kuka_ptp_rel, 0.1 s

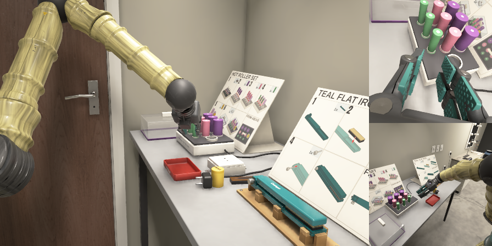R joints 141 -5 -76 130 102 -81 53, 507 -613 964, 81 0 -59, 0 -100 0, 33. Torso joints 410. Camera -579 -791 1240, 96 18 -23, 18 -98 1

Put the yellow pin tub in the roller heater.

PTP_REL {A1 0.10, A2 1.44, A3 -0.76, A4 -1.47, A5 -3.51, A6 -1.57, A7 -1.67}
GRIP(36.6)
SET_torso({t1 0.9})
